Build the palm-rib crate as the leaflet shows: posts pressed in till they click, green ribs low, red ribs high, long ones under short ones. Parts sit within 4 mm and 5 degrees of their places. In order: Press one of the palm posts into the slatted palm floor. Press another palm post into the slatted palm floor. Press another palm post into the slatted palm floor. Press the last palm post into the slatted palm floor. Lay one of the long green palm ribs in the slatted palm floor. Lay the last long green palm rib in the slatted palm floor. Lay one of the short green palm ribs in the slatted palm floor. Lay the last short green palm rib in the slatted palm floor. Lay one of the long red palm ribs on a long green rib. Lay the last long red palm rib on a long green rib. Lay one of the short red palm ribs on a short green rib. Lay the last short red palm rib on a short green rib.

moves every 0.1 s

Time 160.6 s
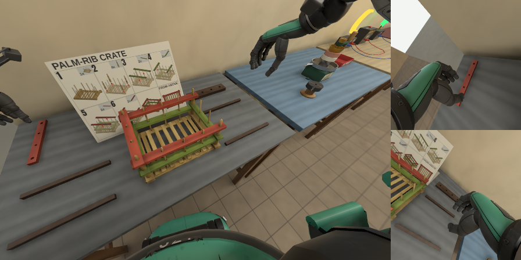C551 R554549355500600500444500583040t515519624i521574625m504575626r487575622l473576610e619531275 L356582324500600500599500486041t515481625i521425625m504426625r488425622l472423609e375532233 E486544

L474505504500481500500
L476506504500482501500
L479510503500482501500
L483515503500482500500
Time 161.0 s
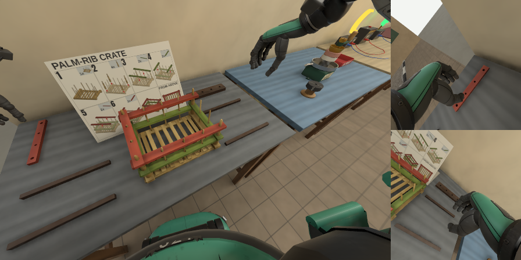C551 R554549355500600500444500583040t515519624i521574625m504575626r487575622l473576610e619531275 L347586325500600500599500513041t515481625i521425625m504426625r488425622l472423609e378532242 E486544

L487519502500483500500
L491523501500484500500
L495525501500485501500
L498522500500488501500
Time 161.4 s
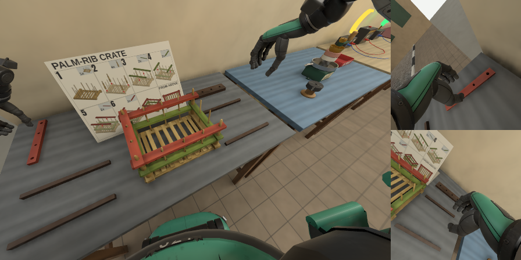C551 R554549355500600500444500583040t515519624i521574625m504575626r487575622l473576610e619531275 L343594326500600500594500533041t515481625i521425625m504426625r488425622l472423609e382536250 E486544

L500515500501492500500
L500509500501495500500
L500505500500497500500
hold
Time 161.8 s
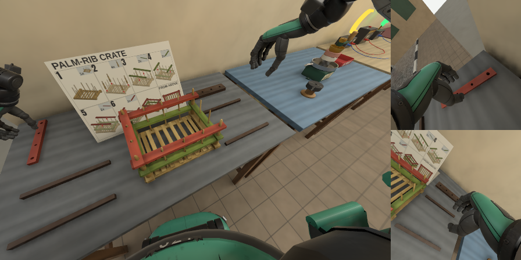C551 R554549355500600500444500583040t515519624i521574625m504575626r487575622l473576610e619531275 L343599326500600500591500541041t515481625i521425625m504426625r488425622l472423609e384539253 E486544

hold
hold
L499509499
L499519498499500500500
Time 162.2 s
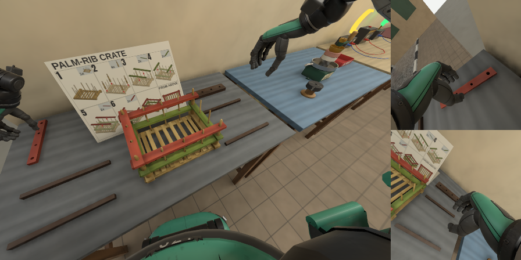C551 R554549355500600500444500583040t515519624i521574625m504575626r487575622l473576610e619531275 L343602325500600500591500542041t515481625i521425625m504426625r488425622l472423609e384539253 E486544

L499526498
L499527498499499499500e505507505
L499524498
L500518500
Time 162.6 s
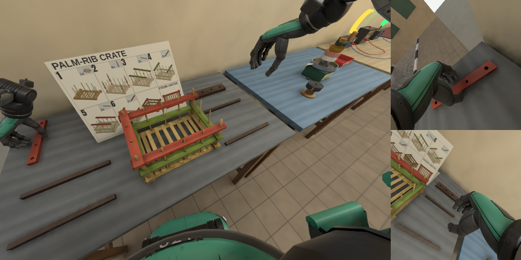C551 R554549355500600500444500583040t515519624i521574625m504575626r487575622l473576610e619531275 L343613325501600498591500542041t515481625i521425625m504426625r488425622l472423609e386543255 E486544

L501510500
hold
L500504500
Li500501500m501500500
hold
L500503500
L500502500t501499500m500499500
L500501500
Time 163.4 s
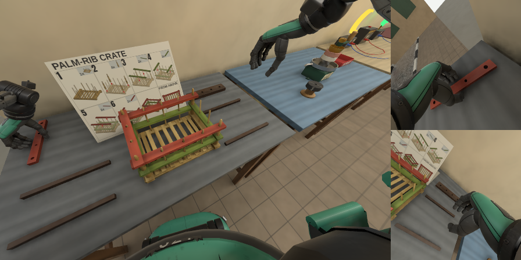C551 R554549355500600500444500583040t515519624i521574625m504575626r487575622l473576610e619531275 L342613325501600499591500542041t515481624i521425625m504426625r488425622l472423609e386544256 E486544

hold
Li500501501
hold
Lt500497500i500503500m500503500r500504500l500504500
L500502500t500492500i500508500m500508500r500509500l500509500
Lt500488500i500513500m500512500r500512500l500512500
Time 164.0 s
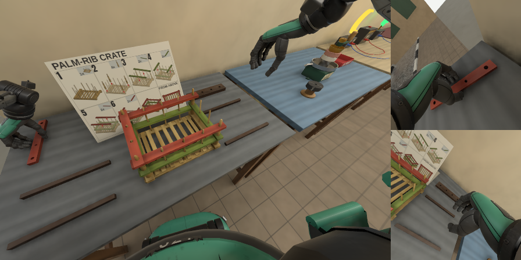C551 R554549355500600500444500583040t515519624i521574625m504575626r487575622l473576610e619531275 L342613325500600499590500543031t515476625i521428626m504430625r488431622l472430609e386544256 E486544

Lt500496499i500505499m500501500r500505500l500504500
Lt501485496i500512497m500504499r500505499l500504500
Lt502476491i500513495m500506497r500504498
Lt502474490i499516495m500508497r500505498
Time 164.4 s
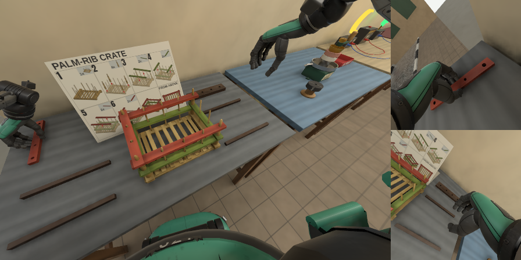C551 R554549355500600500444500583040t515519624i521574625m504575626r487575622l473576610e619531275 L342613325500600499590500543021t516469623i521433625m504434625r487436621l472436609e386544256 E486544

Lt502476491
hold
Lt501476491i500517495
Lm500506498r501503499
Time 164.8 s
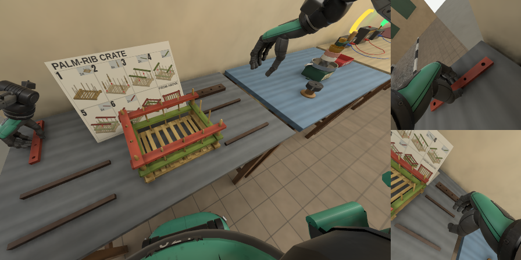C551 R554549355500600500444500583040t515519624i521574625m504575626r487575622l473576610e619531275 L342613325500600499591500543020t517469623i521433625m504434625r487436621l472436609e386544256 E486544

L501499500
L501489500500502500500
L500476500500504500500
L499461499500509500500
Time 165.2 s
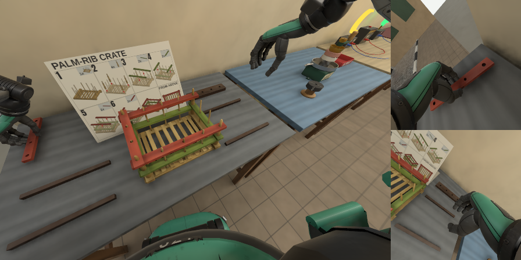C551 R554549355500600500444500583040t515519624i521574625m504575626r487575622l473576610e619531275 L343609325500600499592500540020t517469624i521433625m504434625r488436621l472436609e385542254 E486544

L500451499500513500500
L500445499500515500500
L500444500500515500500e490478481
L500444500500516500500t500476491e492479483
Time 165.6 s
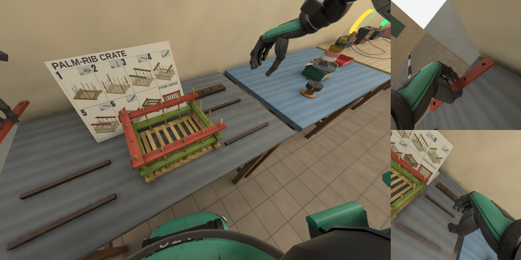C551 R554549355500600500444500583040t515519624i521574625m504575626r487575622l473576610e619531275 L343584325500600499598500518020t516469624i521433625m504434625r488436621l472436609e380533246 E486544

L502445499500516500500e493482484
L506448498500517500500e494485484
L512454497500518500500e495487483
L521461497500519500500e495491482
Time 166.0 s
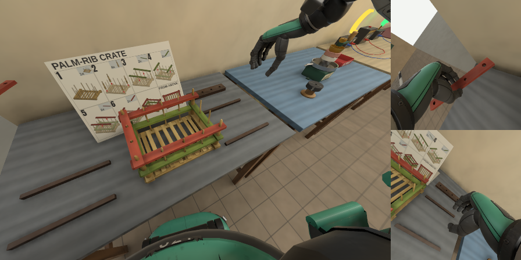C551 R554549355500600500444500583040t515519624i521574625m504575626r487575622l473576610e619531275 L346563324500600499600500492020t516469624i521433625m504434625r488436621l472436609e377527238 E486544

L529473495500519500500e495495483
L537485494499519500500
L542489495500519500500
L545495494500519499500
